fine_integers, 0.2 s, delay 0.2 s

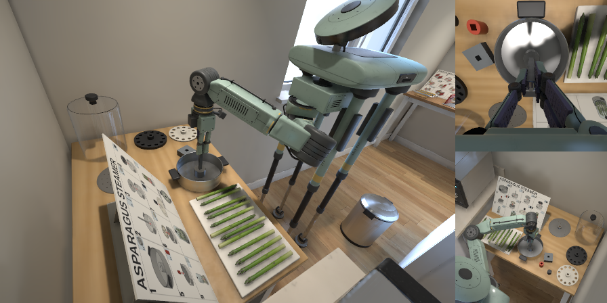R 671 -17 980, 0 0 -100, -3 100 0, 11. Base. Camera 925 543 1423, -45 -67 -59, -87 47 12
67115,-1744,97976,486,-31379,-25,1138,0,0,0

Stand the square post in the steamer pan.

67103,-1735,97525,496,-31400,-13,2675,7,3,0
